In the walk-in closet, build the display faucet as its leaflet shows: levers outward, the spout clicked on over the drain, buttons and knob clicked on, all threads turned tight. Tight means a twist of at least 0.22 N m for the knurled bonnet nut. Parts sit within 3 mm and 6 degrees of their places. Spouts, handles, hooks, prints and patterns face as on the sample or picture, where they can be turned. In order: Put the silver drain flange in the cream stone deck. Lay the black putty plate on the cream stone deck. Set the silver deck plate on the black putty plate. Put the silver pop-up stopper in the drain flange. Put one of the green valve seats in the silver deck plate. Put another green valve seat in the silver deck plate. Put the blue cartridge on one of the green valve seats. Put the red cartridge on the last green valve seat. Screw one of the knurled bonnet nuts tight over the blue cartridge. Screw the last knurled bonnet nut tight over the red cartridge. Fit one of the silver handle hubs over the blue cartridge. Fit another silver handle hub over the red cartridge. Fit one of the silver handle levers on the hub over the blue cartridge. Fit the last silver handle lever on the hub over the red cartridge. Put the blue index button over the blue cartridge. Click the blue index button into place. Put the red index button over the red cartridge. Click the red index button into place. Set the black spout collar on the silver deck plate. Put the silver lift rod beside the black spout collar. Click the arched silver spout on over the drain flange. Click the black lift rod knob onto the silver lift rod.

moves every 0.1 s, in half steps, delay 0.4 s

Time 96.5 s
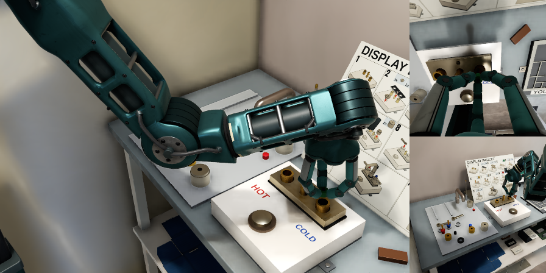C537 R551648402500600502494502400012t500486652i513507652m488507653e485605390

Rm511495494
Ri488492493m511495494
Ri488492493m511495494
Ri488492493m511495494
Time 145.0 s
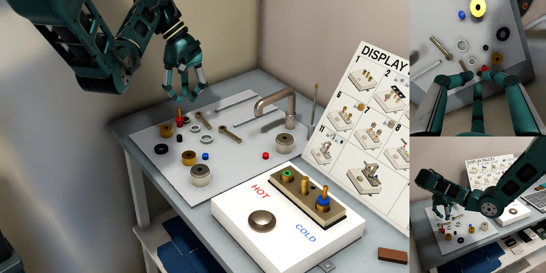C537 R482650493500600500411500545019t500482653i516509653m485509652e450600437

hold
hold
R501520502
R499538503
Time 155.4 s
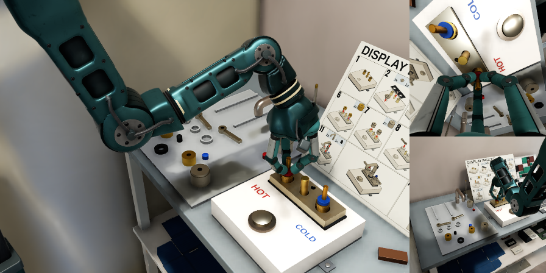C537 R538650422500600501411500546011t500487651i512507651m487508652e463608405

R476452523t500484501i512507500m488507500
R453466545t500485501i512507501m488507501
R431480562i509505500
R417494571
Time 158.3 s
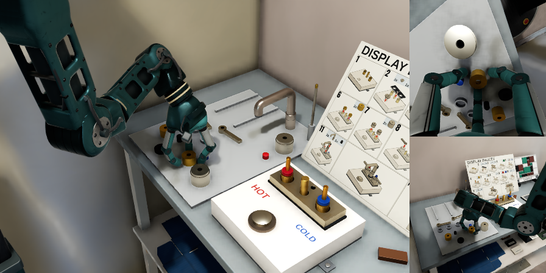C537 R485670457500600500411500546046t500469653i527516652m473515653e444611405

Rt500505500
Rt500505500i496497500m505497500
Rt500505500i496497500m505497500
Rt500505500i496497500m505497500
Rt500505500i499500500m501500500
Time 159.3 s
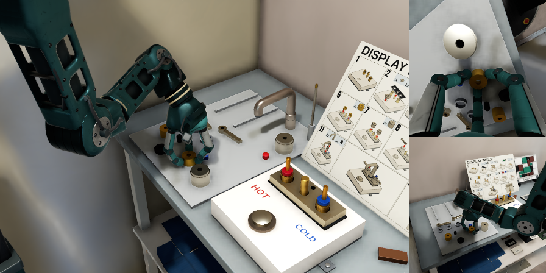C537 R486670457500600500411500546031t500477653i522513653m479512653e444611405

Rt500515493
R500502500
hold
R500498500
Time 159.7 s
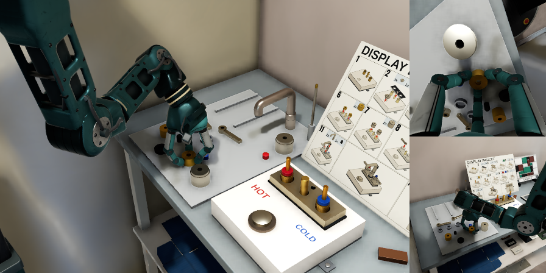C537 R486670457500600500411500546028t500479652i520512652m481511652e444611405

R502478499
R503452498
R514426493
R529410486t500516492i478488488m523488487
R550410474t500519491i475486486m525486485
R565420465t500521489i473485483m528485482
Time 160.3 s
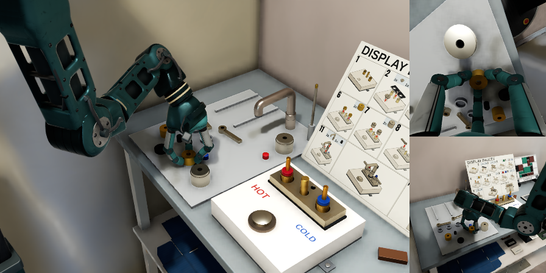C537 R486669457500600500411500546028t500479652i520512652m481511652e444611405

R580436455t500522488i471484482m529484481
R588450448i471484482
R590466441i471484482m529484482
R590474437
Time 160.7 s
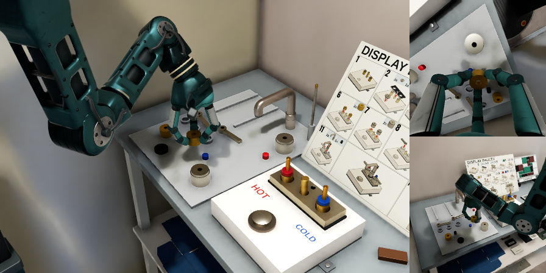C537 R491652455500600501411500546028t500479652i520512652m481511652e446611406

R591482434501500497500
R590488429
R587494424
R584496424
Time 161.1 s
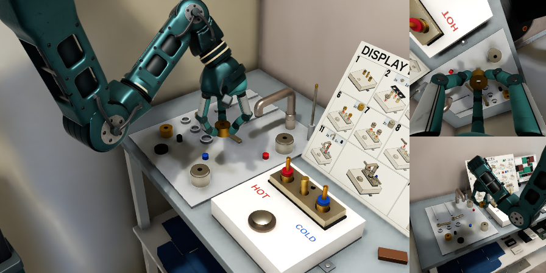C537 R508640444499600501411499546027t500479652i520512652m481511652e452610408

R582500420
R578502418
R576504415
R570508416
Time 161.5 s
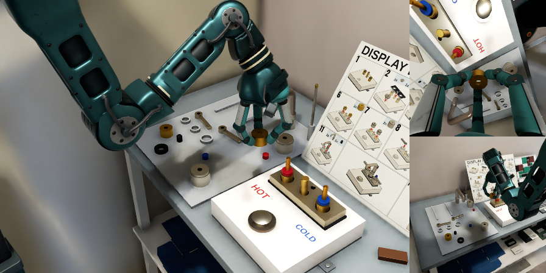C537 R526637430500600501411499546027t500479652i520512652m481511652e460609407

R556514428
R540520445
R521530470t500521489i471485482m529485482
R508538490i471485482m529485482
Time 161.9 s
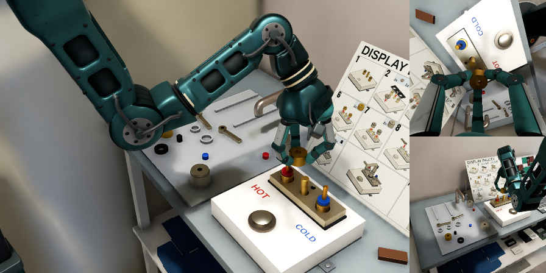C537 R543637413500600501411499546027t500479652i520512652m481511652e469606403

R498530501i471485482m529485482
Ri471485482m529485482
Ri471485482m529485482
Ri471485482m529485482
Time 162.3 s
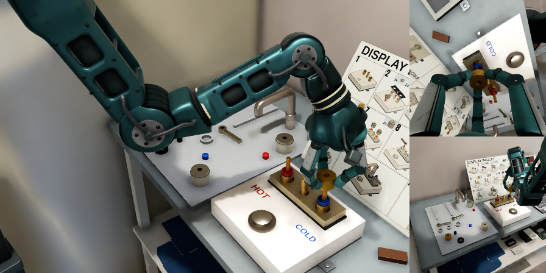C537 R552641401500600501411499546027t500479652i520512652m481511652e474605400

Ri471485482m529485482
Ri471485482m529485482
Ri471485482m529485482
Ri471485482m529485482
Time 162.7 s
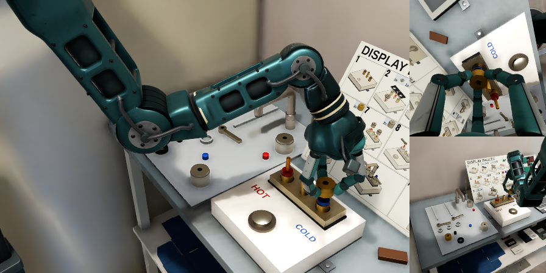C537 R552644401500600501411500546027t500479652i520512652m481511652e473605400

Ri471485482m529485482
R502504499i471485482m529485482
R503506501i471485482m529485482
R503506501i471485482m529485482
R501506502i471485482m529485482
R500510500i471485482m529485482
R500512500i471485482m529485482
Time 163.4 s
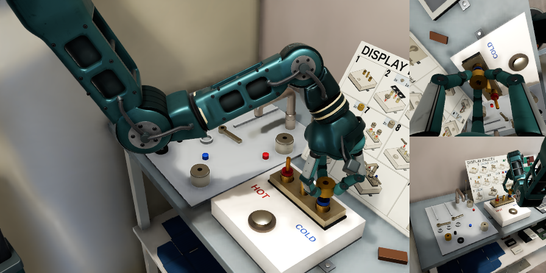C537 R552644401500600501411500546027t500479652i520512652m481511652e473605400

R499512498i471485482m529485482
R500512500i471485482m529485482
R498514501i470485482m529485482
R498514501i470485482m529485482
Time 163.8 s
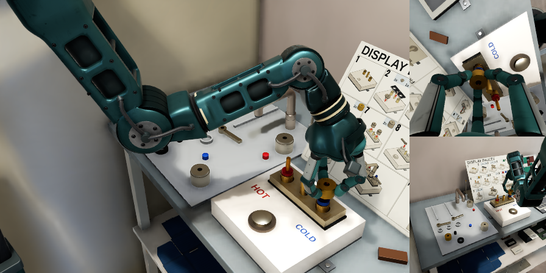C537 R552646401500600501411500546027t500479652i520512652m481511652e473605400

R497512499i470485482m529486482
R499512498i470485482m529486482
R500512500i470485482m529486482
R500512500i470486482m529486482
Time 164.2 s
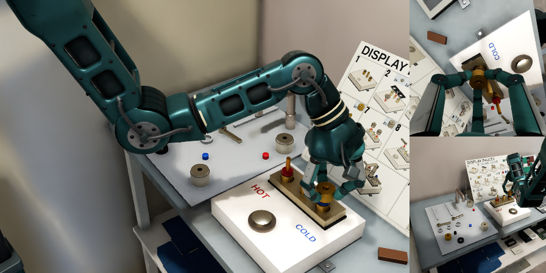C537 R552648401500600501411500546027t500479652i520512652m481511652e472605400

R500512500i470486482m529486482
R500514500i470486482m529486482
R500514500i470486482m529486482
R500512500i470486481m529486482
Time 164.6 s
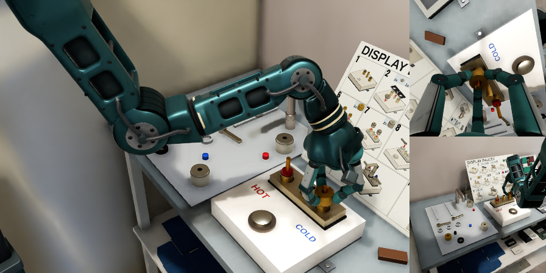C537 R552650401500600501411500546027t500479652i520512652m481511652e472606400

Ri470486481m529486482
Ri470486482m530486482
Ri471486482m530486482
Ri471486482m530486482
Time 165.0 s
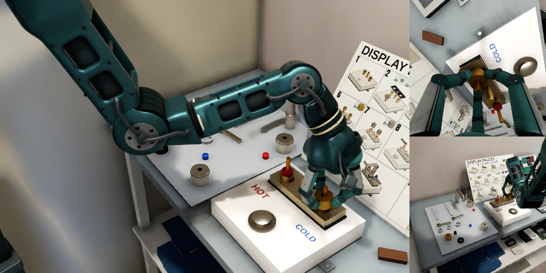C537 R552652401500600501411500546027t500479652i520512652m481511652e471606400

R500504500500504500500t500520490i472487484m528487484
R500504500500530500500t500518491i474489486m525488486
R499504498500560500500t500516492i476490487m524490487
R499506498500576500500t500515493i478491488m522490488
R500504500500580500500i479491489m521491489
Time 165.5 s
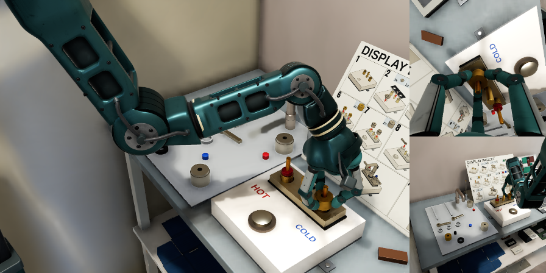C537 R552653401500600501411500546027t500479652i520512652m481511652e471606400

R500504500500580500500t500514494i479492490m521491490
R502504499498580501500i480492490m520492490
R501504497501580502500t500513494i480492490m520492490
R499504498501580502500i480492490m520492490
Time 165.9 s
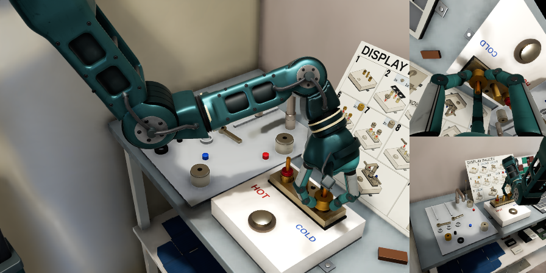C537 R552653401501600501436500577028t500479652i520512652m481511652e475604402

R500504500500580500500i480493491m520492491
R502504499498578501500i480493491m519492491
R502506499500572500500i481493491m519492491
R504506499502548499500t500512495i481493491m520492491
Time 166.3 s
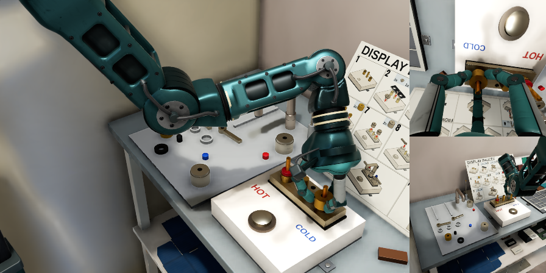C537 R552653401501600501488499599028t500479652i520512652m481511652e483600404

R509506503500524500500t500507497i481493491m524490489
R513506506498510501500t500504498i481494491m525490489
Ri481495491m525490488
Ri481496491m525490488
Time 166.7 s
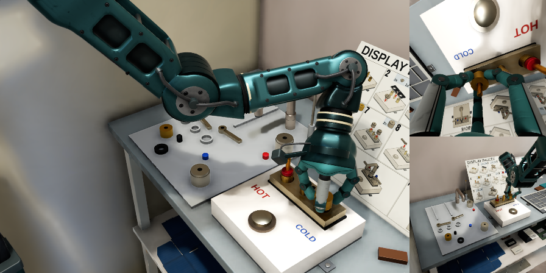C537 R550653400501600500537499593027t500484650i519511652m476514653e492594405

R514506507497504499500t500503498i486496493m519492492
R515506509499490506500t500501499i495499498m507497498
R518504510500472514500t500499500i501500500m500500501
R522502512502450525500i501501500m498501501
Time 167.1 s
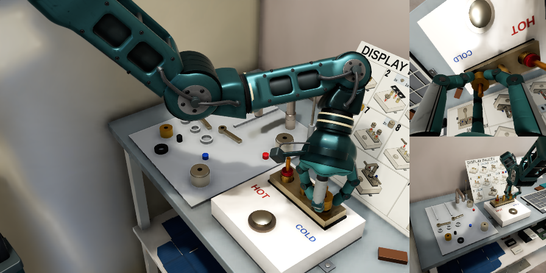C537 R550653400500600501540499592027t500484650i519511652m476514653e493593404

R523500514502432529500t500499500i501500500
R519498511500412519500i501501499m497502500
R511500510500398507500t500502499
R504500509502390499500t500503498m499501500
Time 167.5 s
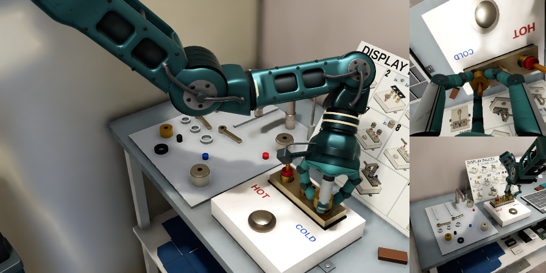C537 R551653400493600501527501596031t500481651i521512652m476514654e495591405

R501500504501390497500
R499504503501390497500t500503498i496498498
R500508500499398498500t500503498
R502506499499434498500t500503498i495497498
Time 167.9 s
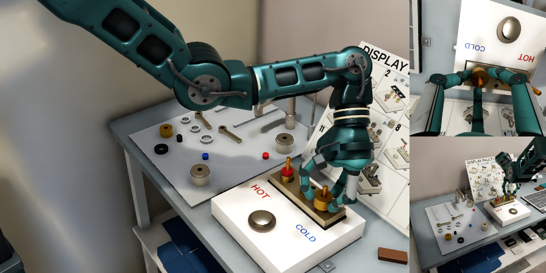C537 R553653402482598493466501594039t500478651i526515653m473515654e495591408

R503506498500474500500i494496498
R504504499i493496498
R504504502500500500500t500501500
Rt500500501i493496498
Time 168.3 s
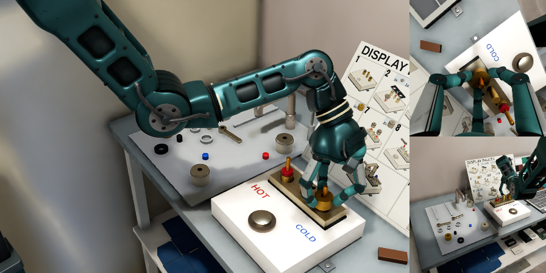C537 R553653402492598483412501547038t500480650i527515652m473515654e480601405

Rt500499501
R501502502502500499500i492495498
R497500499501494502500t500499501
R492498495502490503500
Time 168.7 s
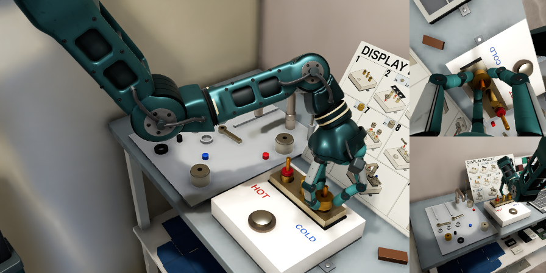C537 R553653402493598482410501543036t500481649i526515652m473515654e478603404

R493498497501492502500i493496497
hold
Rt500501499
hold
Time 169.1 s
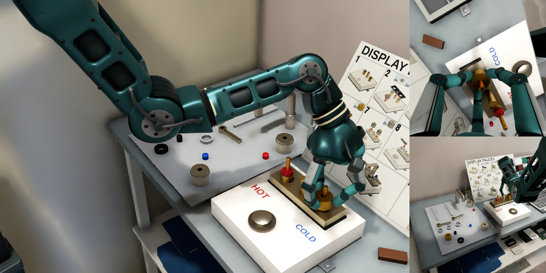C537 R552653402493598482408501540036t500479650i524514652m473515654e477603404

Rt500497501i499500500m506497498
R499500503499500503500i502501501m508496498
Rt500497502m507496499
Rt500498501m501499500
R500504500498506501500t500504499i494496498m507496497
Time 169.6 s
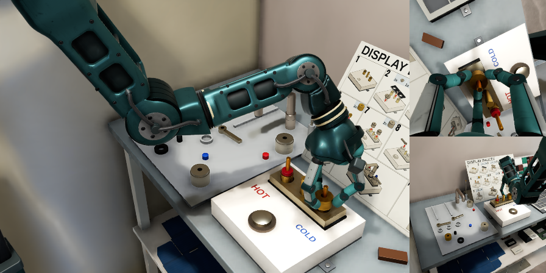C537 R552652401493598482407500538035t500478651i521512651m473515654e476604403

R499504498498532501500t500510496i487492495m513492493
R501504497500560500500t500514494i483490492m518490491
R502504496500578500500t500508497i490494496m511494495
R502502496500582500500
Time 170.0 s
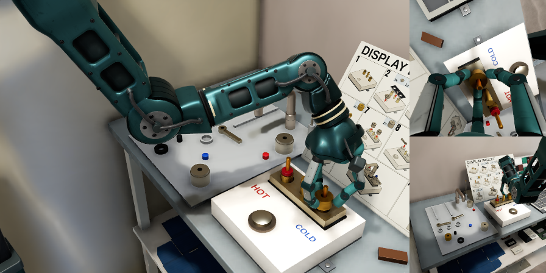C537 R552652402492598482407499538034t500474653i523513652m479512653e476603404

R501502497500582500500i490494495m511493494
R501504497500582500500t500508497i489494495m512493494
R501504497498582501500
R499502496498582501500t500509496i489494495
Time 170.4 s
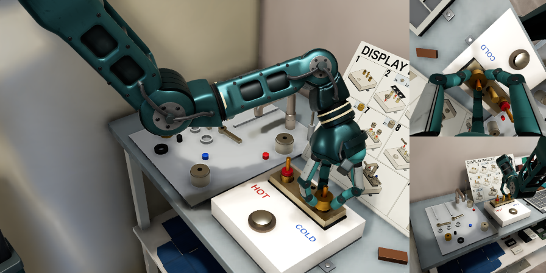C537 R552652402486598486426499567029t500477651i520512651m480511652e483600406

R499502496500582500500t500510496i488493494m513492493
R499502496500582500500i486492494m515491493
R498502497500582500500t500511495i485491493m516490492
R498502497500576500500
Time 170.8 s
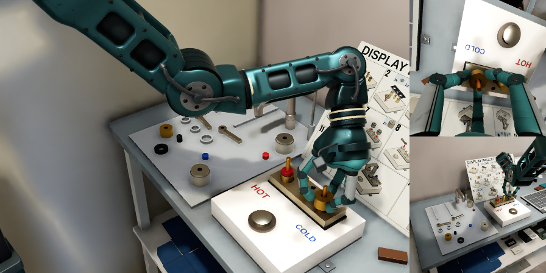C537 R552653402481598496475499597030t500477652i520512651m480512652e494592407

R498502497501550502500
hold
hold
hold
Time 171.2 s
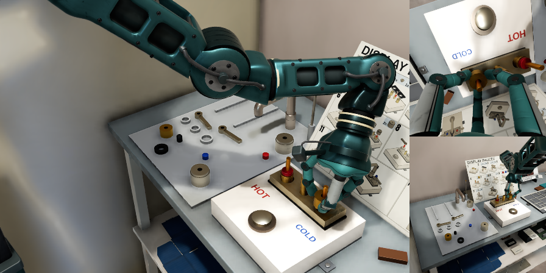C537 R552653401482598507532500595029t500477651i520512651m480512652e504583405

R499504498503498493500t500505498i492496497m508495497
Rt500499500i499500500m501500500
Ri501500500m499500500
Rt500498500i501501500m499501500
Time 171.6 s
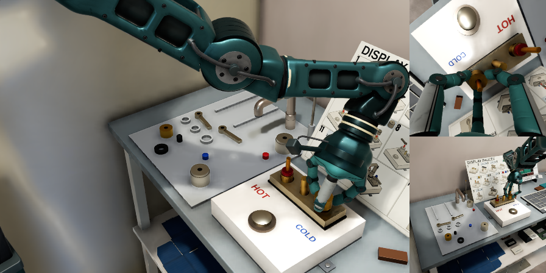C537 R552653401483598511552500585029t500478651i520512651m480512652e507579403

Rt500499500
hold
hold
R503506501506490484500m501500499
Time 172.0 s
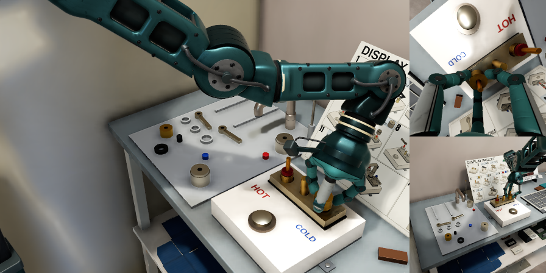C537 R551652401486598512552497585032t500476651i521512652m478513652e505582402

R500506500514480470500
R493504497518476462500
R492502498518468465500i499499499
R496498498511436476500
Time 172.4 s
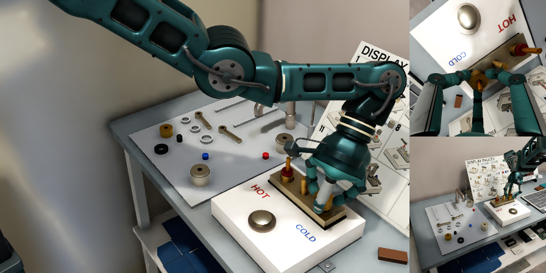C537 R551653401486598512552497585034t500476651i522513652m478513652e505582402

R504494499505402490500
R508496502501382497500
R507500503500378500500
R504502502499378498500
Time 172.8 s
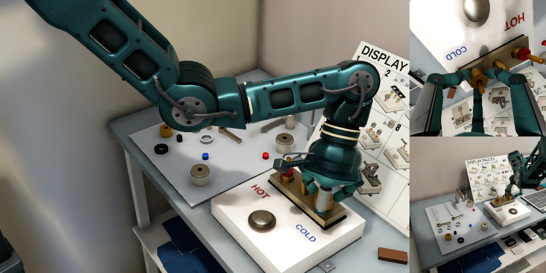C537 R551653401504597522535478591034t500475651i523513652m478512651e489596399

R504502502499380498500t500498501i502501501m500500501
R504506502500380500500m502499501
R504510502500386500500
R503510501502422499500m504498500
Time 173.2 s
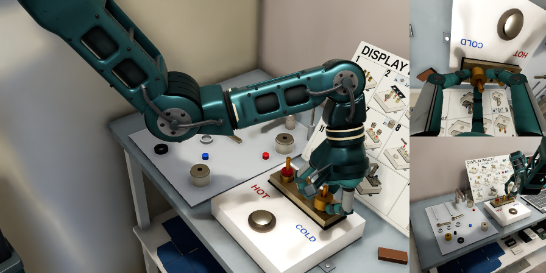C537 R552651401490597524462474589034t500475651i523513651m478513651e485599398

R500506500501472497500m501500500
R498504497500540500500t500505498i493496497m507496497
R494502494500592500500t500511496i486492494m513492493
R496502493500620500500t500514495i482490492m518490491
